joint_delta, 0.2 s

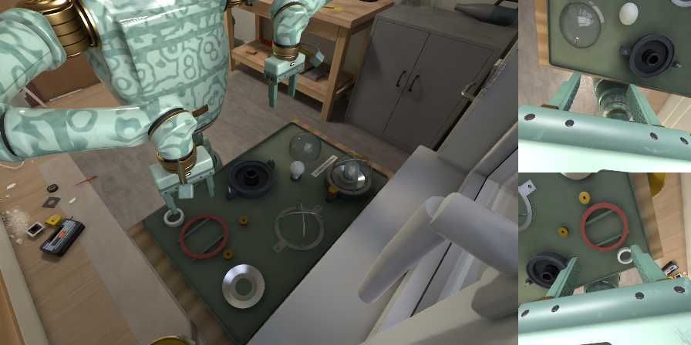R joints 93 50 -99 113 115 -98 106, 419 -222 183, -1 0 -100, -21 -98 0, 76. L joints 106 43 -103 128 124 -98 114, 349 154 242, 0 0 -100, 0 -100 0, 70. Torso joints 408. Base. Camera 758 -354 649, -47 47 -75, 71 70 0

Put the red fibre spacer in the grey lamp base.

R513507502514506494509499 L519501496509506504504500 T477 B500500500
